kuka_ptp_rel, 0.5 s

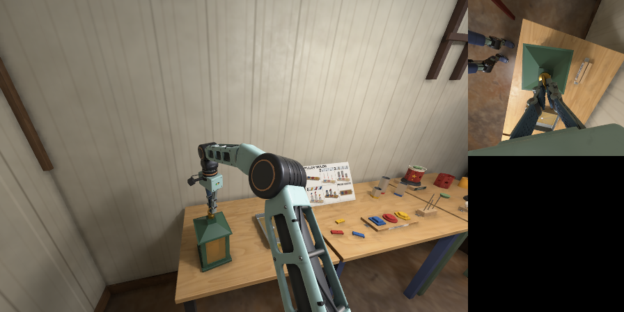R joints -6 45 32 64 -23 77 -99, 590 234 290, -1 0 -100, 72 70 -1, 5. Torso joints 429. Base. Camera 11 134 784, 93 0 -37, 0 -100 0

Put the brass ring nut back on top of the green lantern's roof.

PTP_REL {A1 0.66, A2 -0.56, A3 0.35, A4 0.45, A5 0.26, A6 0.40, A7 -1.14}
GRIP(0.0)
